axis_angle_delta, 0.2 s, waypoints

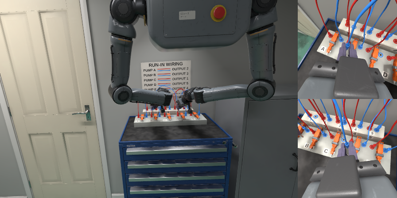R 476 -39 134, 75 23 -62, 38 -92 12, 13. L 481 152 139, 72 29 -63, 26 -96 -14, 13. Base. Camera -602 157 463, 97 2 -23, 1 -100 -5

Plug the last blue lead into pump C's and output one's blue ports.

right position: 1.9 2.0 -0.6; rotation: 1.00 -0.05 -0.08 6.6; gripper: 0.0
left position: 3.4 -1.5 0.3; rotation: -0.58 -0.65 0.48 9.3; gripper: 0.0
base: 0.0 0.0 0.0
